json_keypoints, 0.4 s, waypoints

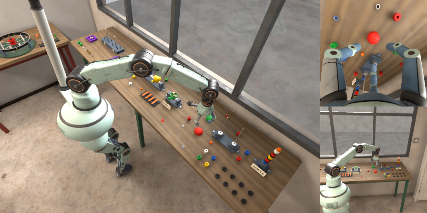R 420 -524 133, 0 0 -100, 100 5 0, 68, tips 0 -42 146, 36 21 147, -36 21 146. Base. Camera -192 -851 1021, 42 49 -76, 76 -65 0
{"arm": {"points": [419.8, -523.8, 253.4, 376.5, -526.1, 133.1, 464.2, -521.5, 133.6], "thumb": [0.0, -41.9, 146.1], "index": [36.2, 20.9, 146.6], "middle": [-36.4, 20.8, 146.4]}, "base": [0.0, 0.0, 0.000]}

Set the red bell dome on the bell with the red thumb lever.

{"arm": {"points": [419.3, -525.1, 138.3, 377.3, -534.5, 17.9, 464.0, -517.1, 18.8], "thumb": [0.0, -42.1, 146.1], "index": [36.6, 21.0, 146.7], "middle": [-36.8, 21.3, 146.5]}, "base": [0.0, -0.1, 0.000]}
